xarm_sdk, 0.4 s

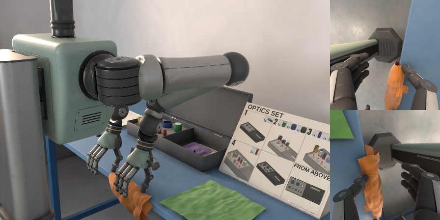R 231 -84 33, -31 2 -95, -95 5 31, 76, tips 0 -48 145, 23 46 147, 0 46 147, -23 46 146. L 243 112 32, -31 2 -95, 95 -6 -31, 76, tips 0 48 145, 23 -46 147, 0 -46 147, -23 -45 147. Base. Camera -415 -899 647, 66 69 -30, 72 -69 2
right.set_servo_cartesian([231.0, -83.8, 33.0, 162.1, 0.4, -93.1])
right.set_gripper_position(514)
right.move_thumb(0.0, -48.0, 145.1)
right.move_index(23.0, 45.9, 146.7)
right.move_middle(0.0, 46.0, 146.6)
right.move_ring(-23.0, 46.2, 146.5)
left.set_servo_cartesian([243.4, 112.3, 32.1, -162.0, 0.1, 86.5])
left.set_gripper_position(511)
left.move_thumb(0.0, 48.0, 144.8)
left.move_index(23.0, -45.6, 146.6)
left.move_middle(0.0, -45.6, 146.9)
left.move_ring(-23.0, -45.5, 146.9)
base.move(0.0, 0.0, 0.0)

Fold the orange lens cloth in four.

right.set_servo_cartesian([252.7, -86.3, 31.4, 161.6, 0.2, -93.3])
right.set_gripper_position(526)
right.move_thumb(0.0, -49.3, 145.6)
right.move_index(23.0, 45.8, 146.7)
right.move_middle(0.0, 45.8, 146.6)
right.move_ring(-23.0, 46.5, 146.5)
left.set_servo_cartesian([263.9, 110.4, 30.4, -161.6, 0.1, 86.4])
left.set_gripper_position(529)
left.move_thumb(0.0, 50.6, 145.0)
left.move_index(23.0, -46.0, 146.6)
left.move_middle(0.0, -45.9, 146.9)
left.move_ring(-23.0, -45.8, 146.9)
base.move(0.0, 0.1, 0.0)
